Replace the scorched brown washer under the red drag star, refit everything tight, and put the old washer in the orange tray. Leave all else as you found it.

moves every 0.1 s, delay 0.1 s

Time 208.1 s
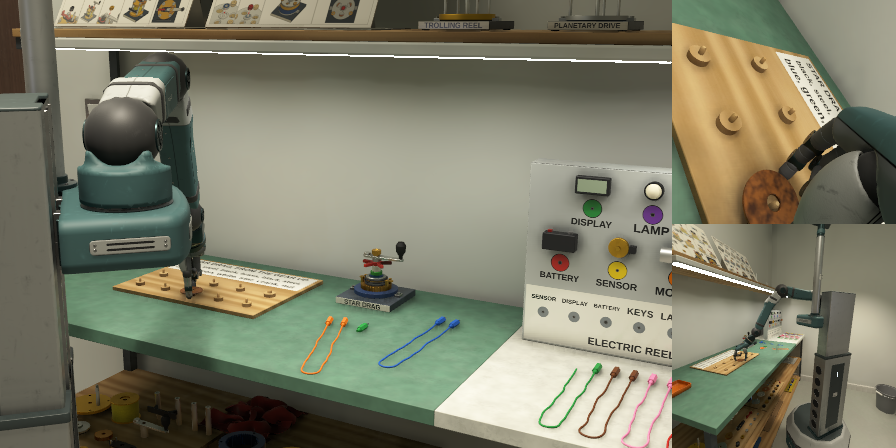C513 R413651730500600502499498600032t515514624i515580625m507543574e418523654

Rt500498500i500499500
Rt500503500i500497500
Rt501506499i501495499m500500497
R500499500
R500494500t500507499i500493499m500500497
R500488499i500493500m500500497
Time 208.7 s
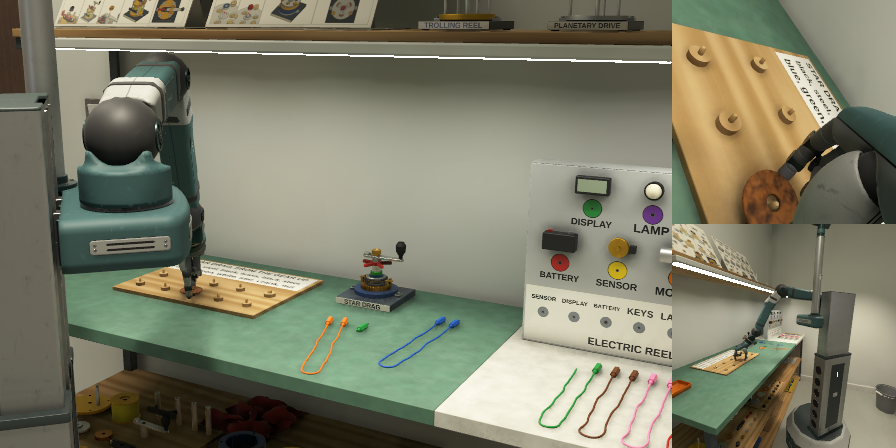C513 R413650730500600502499498600031t515515624i516578625m507543571e418523654

R500482497m500500497
R500477494m500500497
R501473482
R501469470m500500497
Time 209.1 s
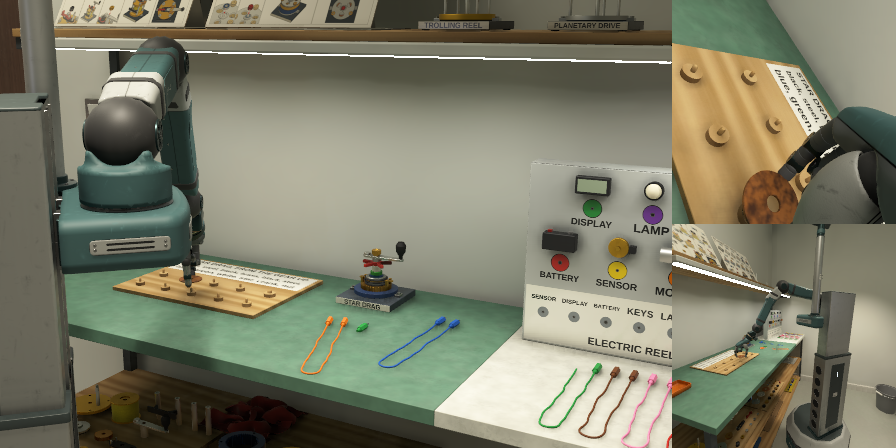C513 R413642728500600503499497600031t515515624i515578625m507544568e418516653

R501468460
R502468454
R502468452m500501499
R502468451
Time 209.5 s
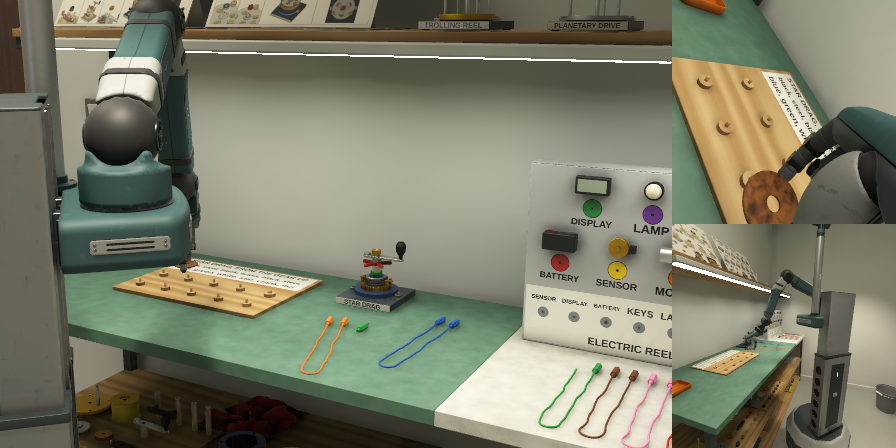C513 R414628710500600503499497600031t515515624i515578625m507544565e418498645

R502468451
R501468452
R501471456499501500500
R501475462
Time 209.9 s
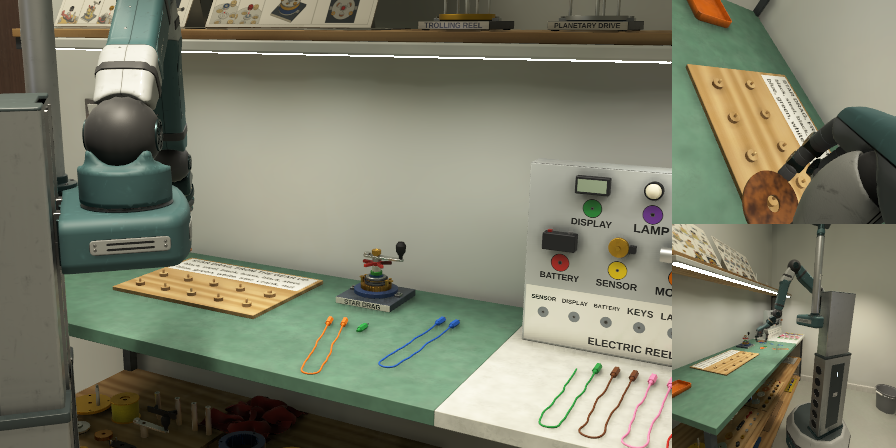C513 R415614689500600503500497600031t515515624i515578625m507544565e419480632

R501482472
R501488481
R500494491
R500498497
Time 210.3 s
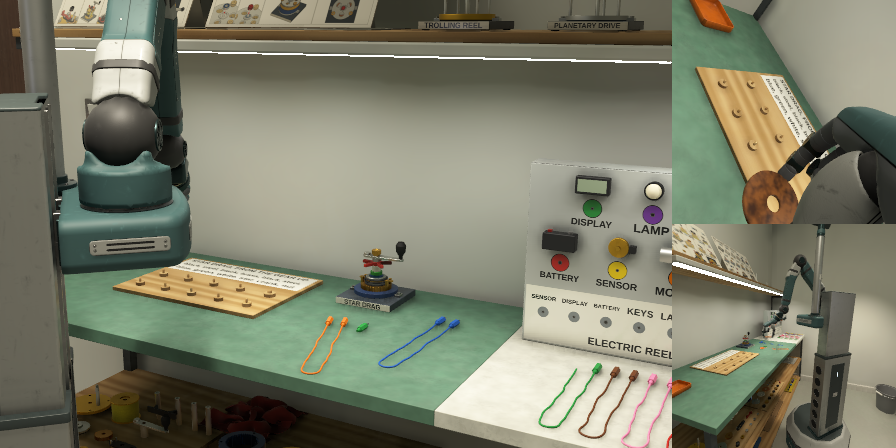C513 R415606678500600503500497600031t515515624i515578625m507544565e419471622

hold
hold
B499500498
B495500493
B490500486
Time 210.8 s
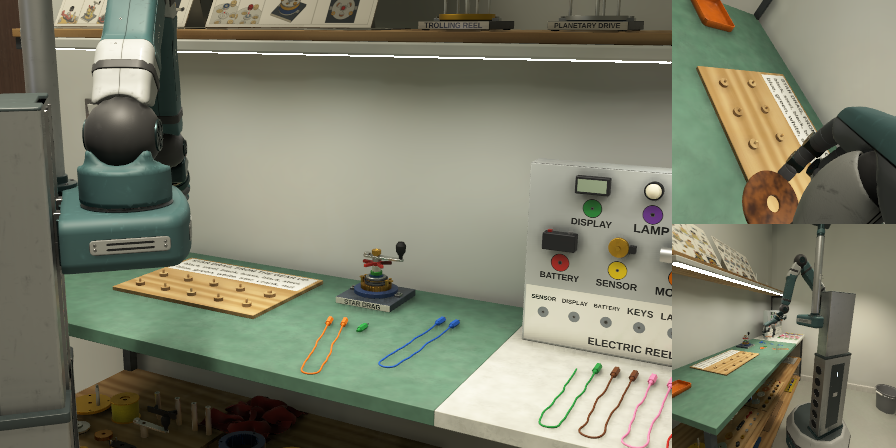C513 R415606678500600502500498600031t515515624i515578625m507544565e419470621

B485500478
B479501471
B474501464
R500500500 B470501459
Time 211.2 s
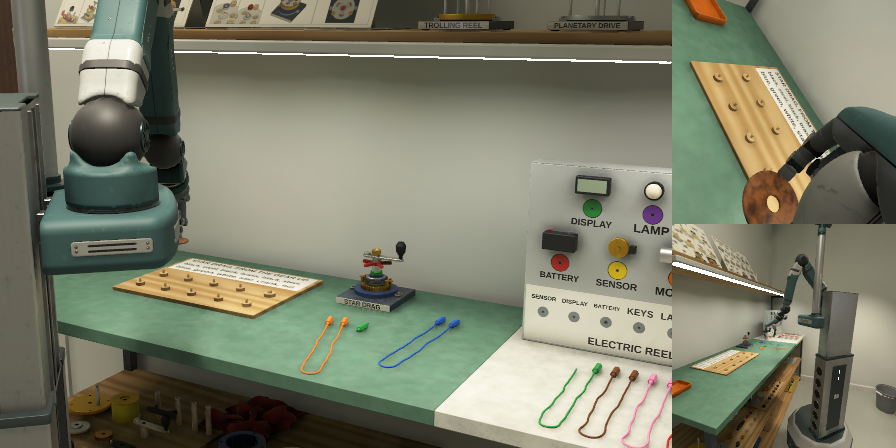C513 R416606676500600502507498600031t515515624i515578625m507544565e416470619

B466501452
B461502445
R500500499 B457502439
B453503435
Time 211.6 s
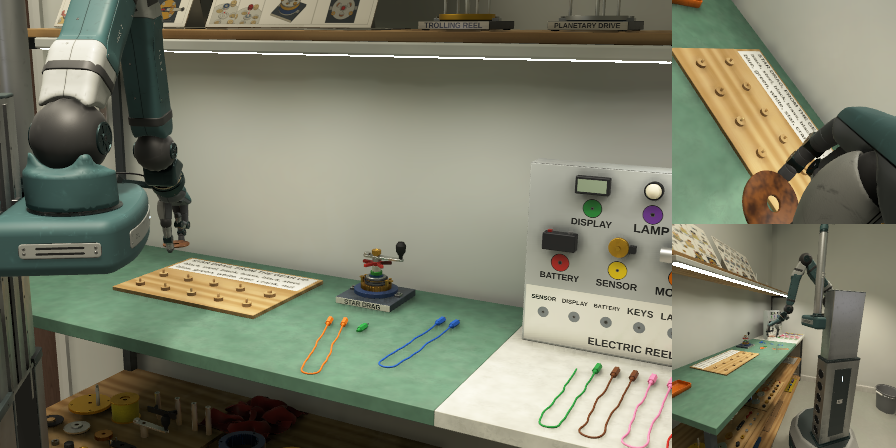C513 R417606670500600502521498598031t515515624i515578625m507544565e409470613

B451503431
B448504429
R501500500 B446504425
B444504423
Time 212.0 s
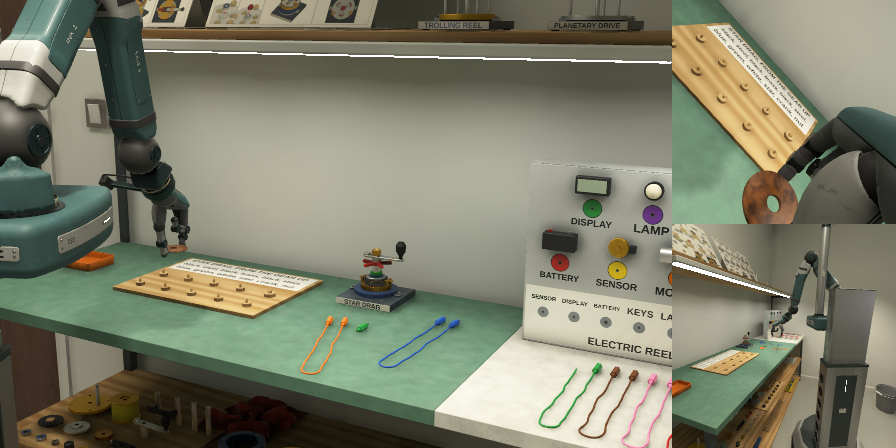C513 R418606661501600502541498591031t515515624i515578625m507544565e398470608

B442504420
B441505418
B441505417
B441505419
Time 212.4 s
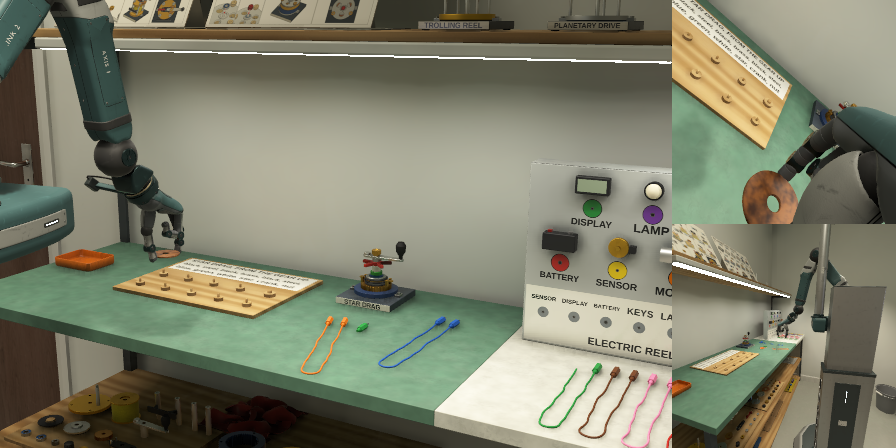C513 R415606651502600502562498578031t515515624i515578625m507544565e383470604

B442505420
B442505421
B444505424
B447504427
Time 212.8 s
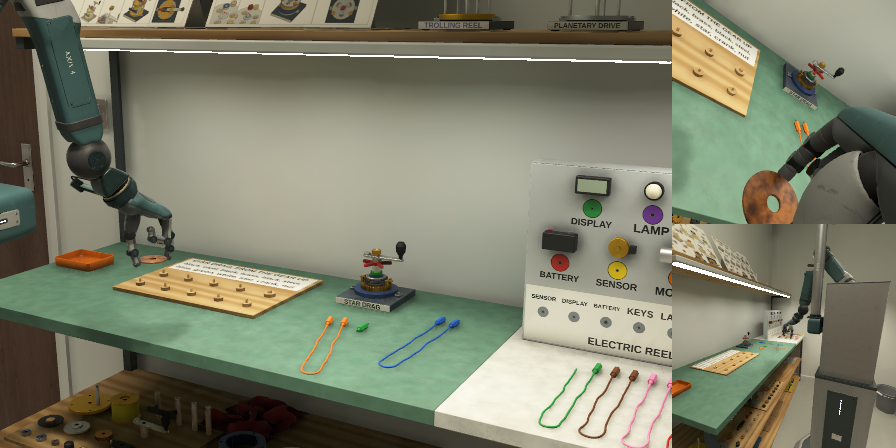C513 R410606641502600501580498560031t515515624i515578625m507544565e367470604

B449504430
B452504433
B454504437
B458503444
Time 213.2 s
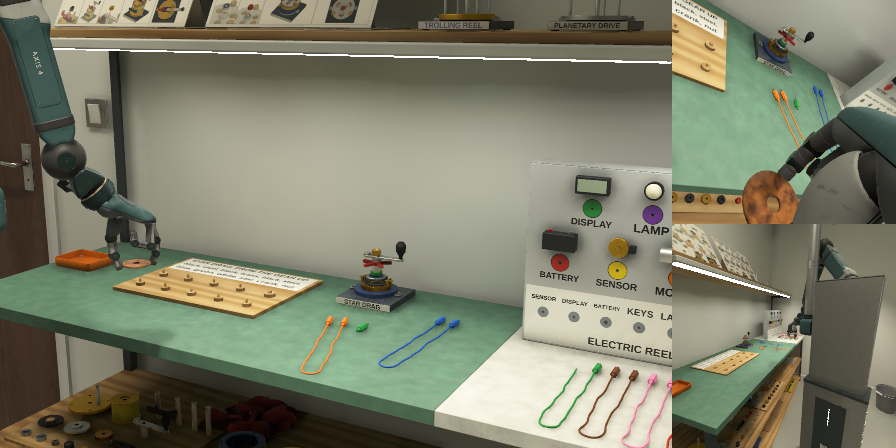C513 R404606634502600501591498540031t515515624i515578625m507544565e354470608

B462503450
B466502454
R500500500 B471502462
B476502469
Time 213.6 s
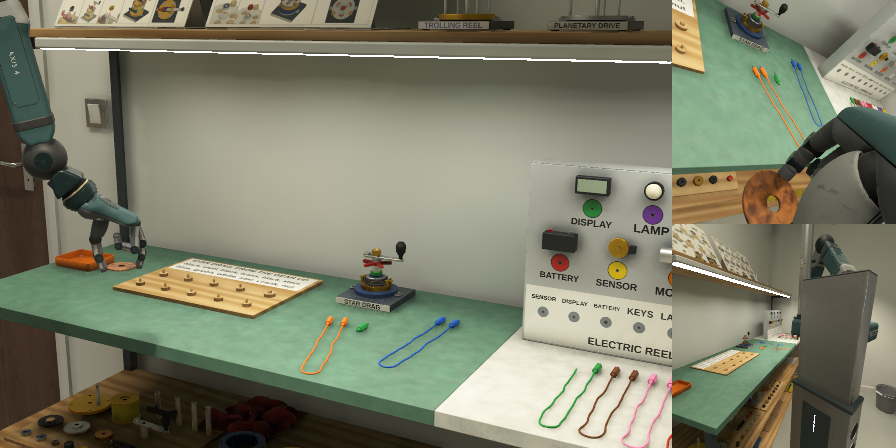C513 R399606630502600500597498524031t515515624i515578625m507544565e345470612

B481501476
B486501484
R500500500 B491501489
B496501494
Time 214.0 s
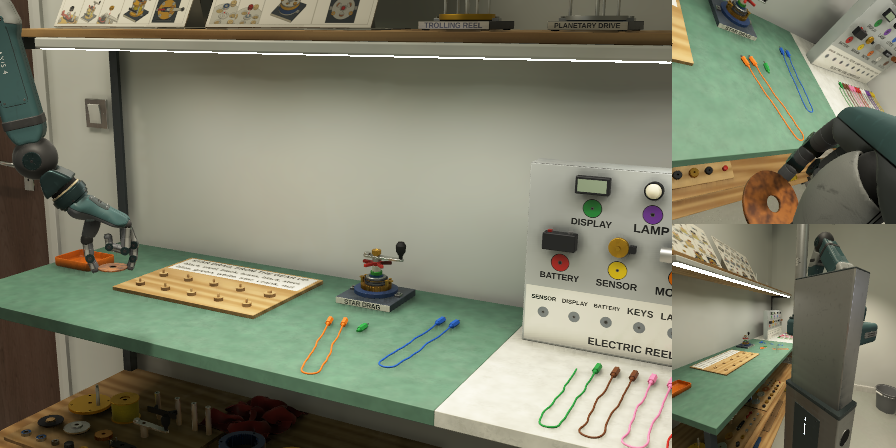C513 R396606629502600500599498516031t515515624i515578625m507544565e340470616

B499501501
B500501508
B500501517
B499501527
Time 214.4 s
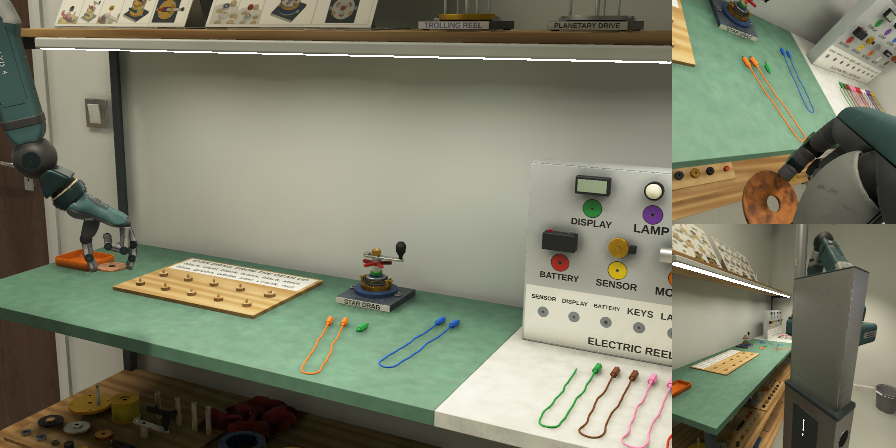C513 R395606630502600501599498517031t515515624i515578625m507544565e340470617

R500500501 B499501536
B498501544
B498501551
R500499501500500500500 B498501559
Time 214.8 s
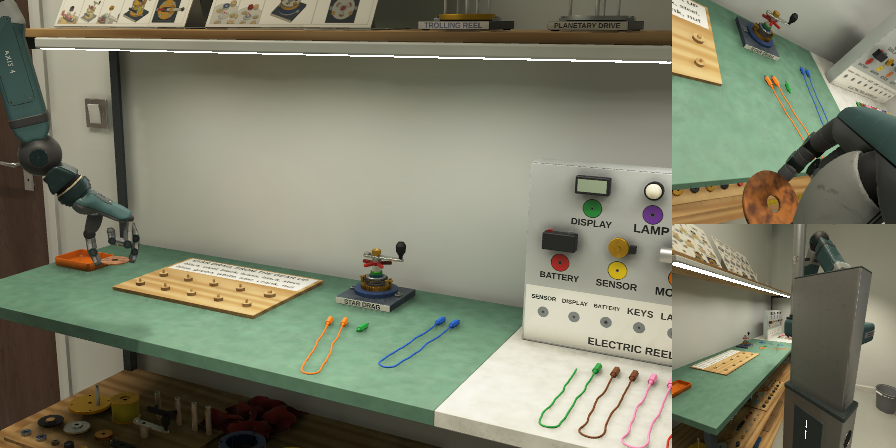C513 R393607642502600501596498527031t515515624i515578625m507544565e340470623

B498501565
B497501570
B497501574
R499500500 B497501577
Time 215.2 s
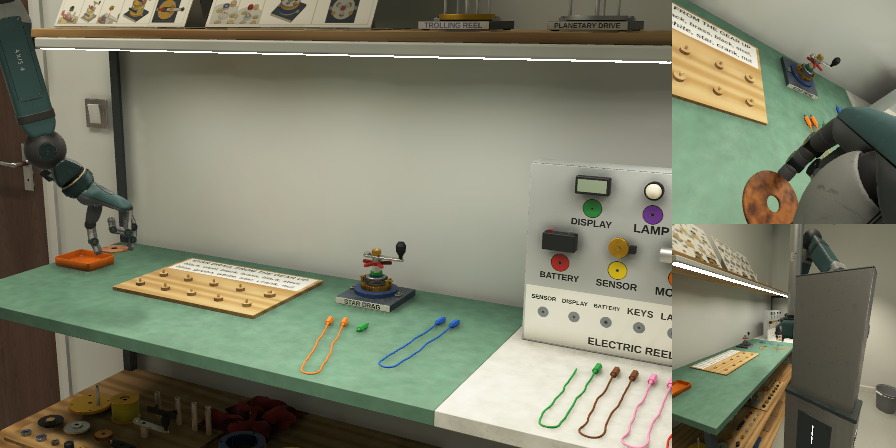C513 R387606664502600501589498545031t515515624i515578625m507544565e338470635

B496501580
B496501582
B496501584
B496501582
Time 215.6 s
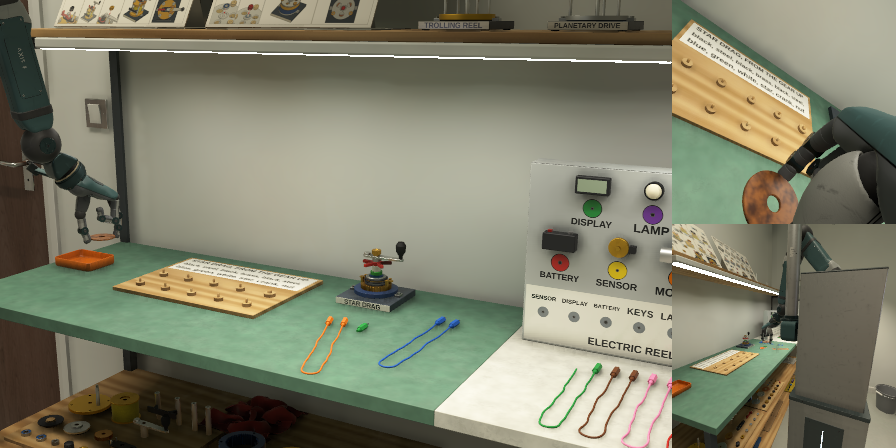C513 R373606688501600502576498565031t515515624i515578625m507544565e333470648

B496501581
B497501578
B497501575
B497501570
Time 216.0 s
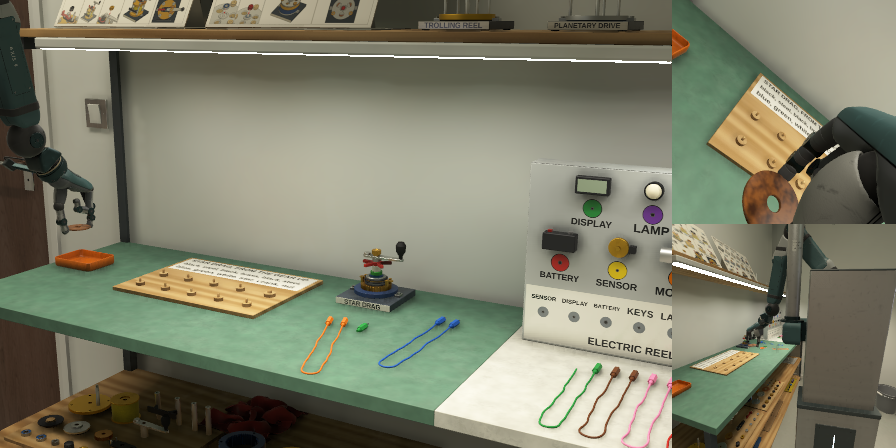C513 R354606709501600502558498582031t515515624i515578625m507544565e324470661

B496502565
B497502559
B497502553
B498502544
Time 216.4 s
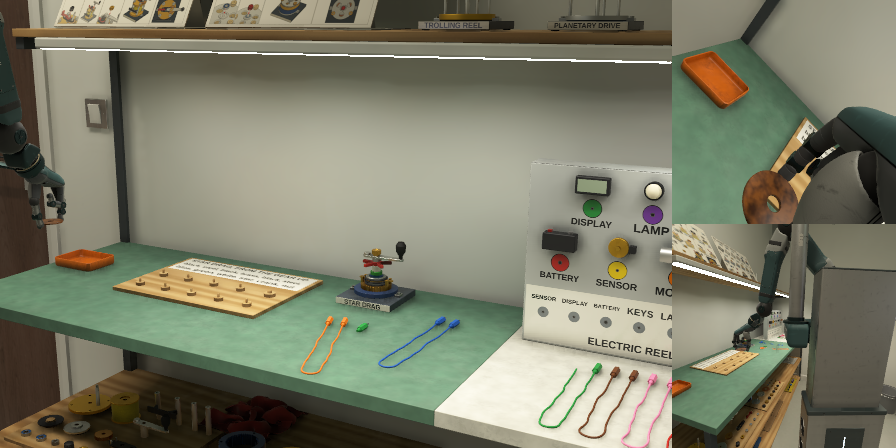C513 R335606722501600502540498591031t515515624i515578625m507544565e315470669

B498502537
B499502528
R501500500 B499502519
B499502510
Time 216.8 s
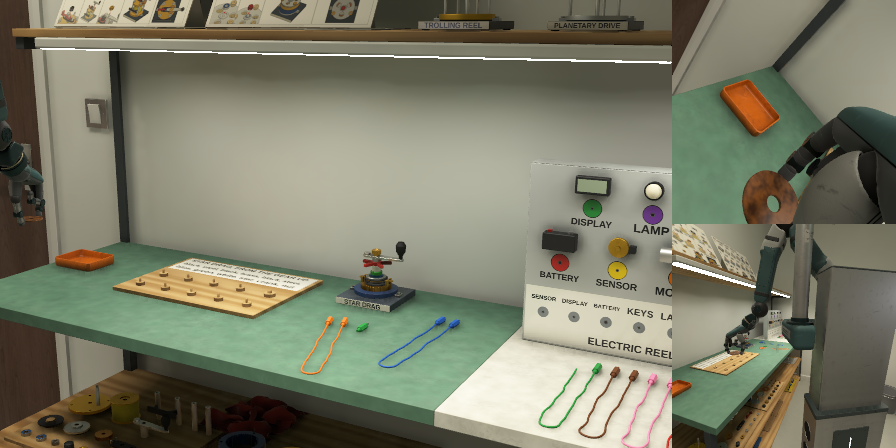C513 R322606728500600502529498596031t515515624i515578625m507544565e309470673

R501500499
hold
hold
hold
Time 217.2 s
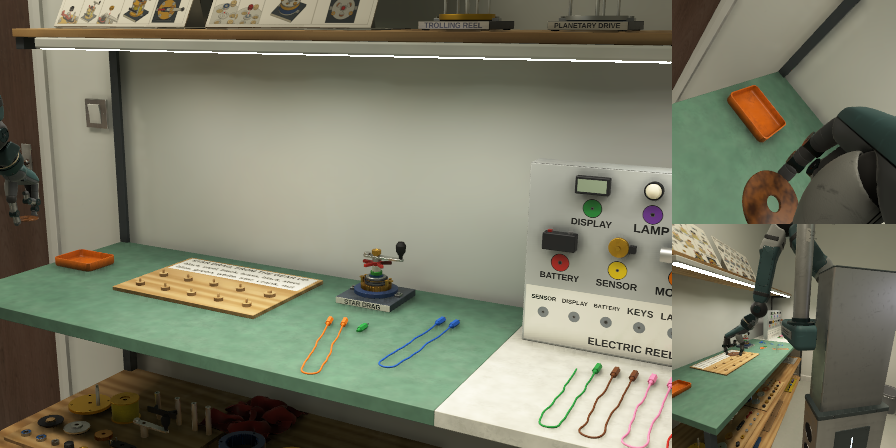C513 R320606729501600502528498596031t515515624i515578625m507544565e308470673

R501503507 B500500500
R502508516
R504513527500499500500
R506517537
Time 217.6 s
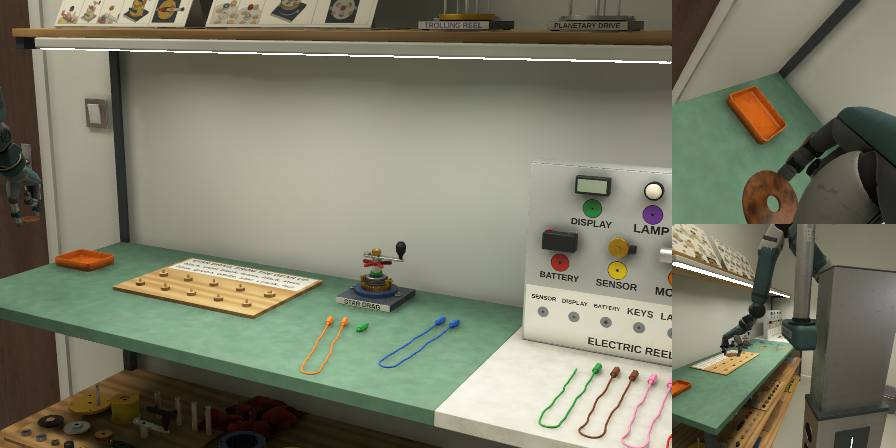C513 R320608732500600502528498596031t515515624i515578625m507544565e309472676

R507521545500499500500
R507524550500498500500
R507524551
R507524552501499500500
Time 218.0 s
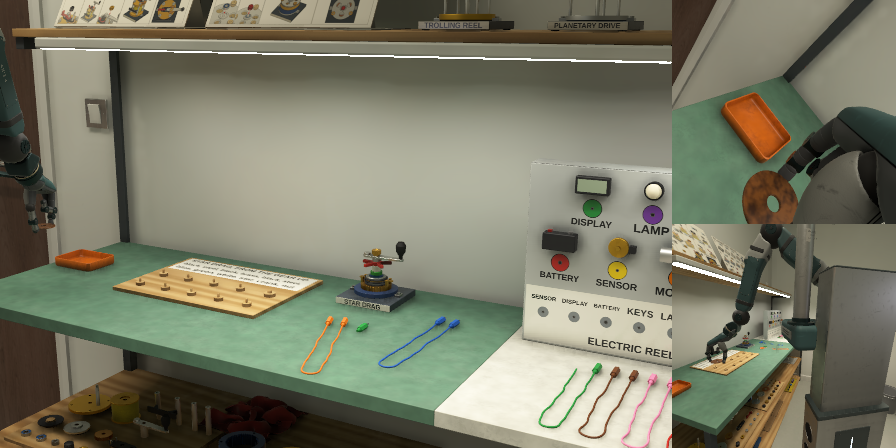C513 R324617751500600501526499597031t515515624i515578625m507544565e311484687

R508524552501499500500
R508524552
R508524552501499500500
R507524552
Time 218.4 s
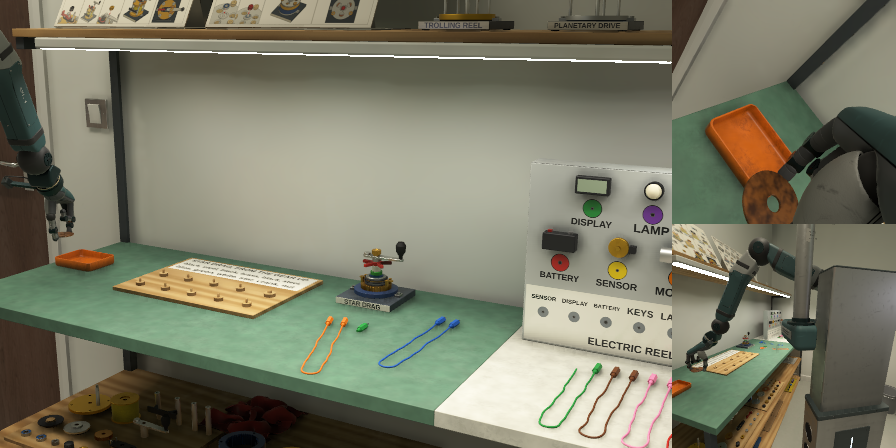C513 R327628774500600501524499597031t515515624i515578625m507544565e312501698

R507522547501499499500
R506519541
R504514530
R503509520501500500500
